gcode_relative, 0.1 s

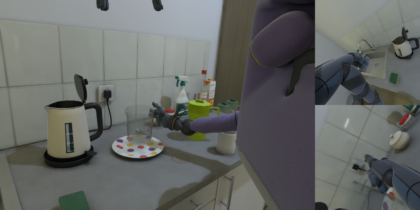R 466 -523 151, 95 20 23, 25 -95 -21, 0, tips 59 81 68, 26 20 53, 7 20 53. L 444 -41 507, 0 0 -100, -100 0 0, 83, tips 17 11 104, 26 -92 107, 7 -92 107. Camera 357 374 429, 6 -96 -26, -100 -8 5

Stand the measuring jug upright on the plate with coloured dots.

T1 G91 G1 X0.3 Y-0.1 Z-7.3
